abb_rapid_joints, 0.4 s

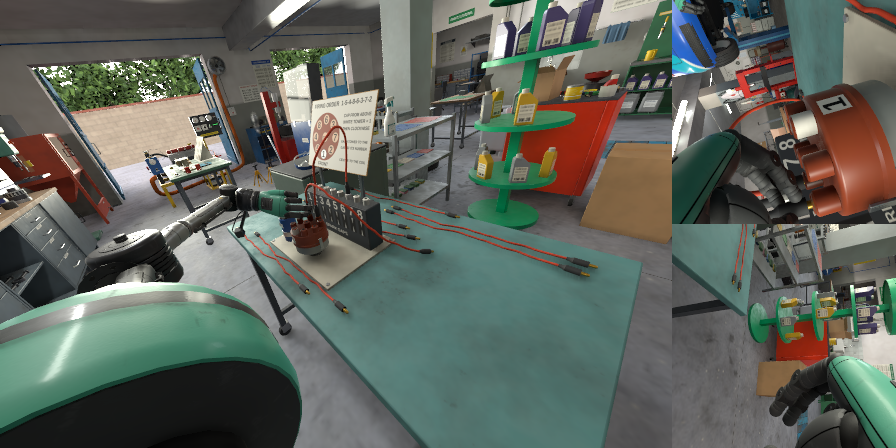R joints 48 62 23 120 83 -101 -39, 445 -383 1138, 55 -30 -78, 56 82 8, 24, tips 15 27 124, 24 66 126, 6 66 126, -10 41 65, -22 39 59. L joints -40 82 52 51 -19 85 17, 447 652 947, 91 -3 -42, 0 100 -9, 6, tips 11 -36 123, 24 -55 124, 4 -60 125, -10 -43 56, -22 -42 51. Torso joints 172. Base. Head 51 22. Camera 155 70 1240, 49 72 -49, 76 -63 -17
T_ROB_R: MoveAbsJ [47.8,62.1,23.5,120.4,82.7,-100.9,-39.4], vmax, fine, tool0;
T_ROB_R: g_MoveTo 23.6;
T_ROB_R: Set_thumb [14.9,27.3,124.3];
T_ROB_R: Set_index [23.8,66.0,125.6];
T_ROB_R: Set_middle [6.5,65.9,125.6];
T_ROB_R: Set_ring [-9.7,40.7,65.5];
T_ROB_R: Set_little [-21.5,39.5,59.1];
T_ROB_L: MoveAbsJ [-40.5,81.6,52.0,51.5,-19.0,84.9,16.9], vmax, fine, tool0;
T_ROB_L: g_MoveTo 6.5;
T_ROB_L: Set_thumb [11.1,-36.2,123.1];
T_ROB_L: Set_index [24.0,-55.2,123.8];
T_ROB_L: Set_middle [4.0,-60.2,125.0];
T_ROB_L: Set_ring [-10.1,-43.2,55.6];
T_ROB_L: Set_little [-22.0,-42.1,50.8];
Set_torso [172.4];
Set_base [0.0,0.0,0.0];
Set_head [51.1,22.0];

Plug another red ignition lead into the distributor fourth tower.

T_ROB_R: MoveAbsJ [48.4,62.6,22.4,120.3,82.8,-100.5,-39.1], vmax, fine, tool0;
T_ROB_R: g_MoveTo 23.2;
T_ROB_R: Set_thumb [15.0,27.6,125.0];
T_ROB_R: Set_index [23.8,65.2,125.5];
T_ROB_R: Set_middle [6.4,65.7,124.9];
T_ROB_R: Set_ring [-9.7,40.8,65.6];
T_ROB_R: Set_little [-21.3,39.4,58.5];
T_ROB_L: MoveAbsJ [-41.3,84.6,47.2,47.8,-14.6,85.9,16.2], vmax, fine, tool0;
T_ROB_L: g_MoveTo 0.0;
T_ROB_L: Set_thumb [18.7,-66.4,109.0];
T_ROB_L: Set_index [21.0,-43.1,118.7];
T_ROB_L: Set_middle [5.0,-42.4,117.1];
T_ROB_L: Set_ring [-10.6,-42.8,55.2];
T_ROB_L: Set_little [-21.6,-42.1,50.7];
Set_base [0.0,-0.2,0.0];
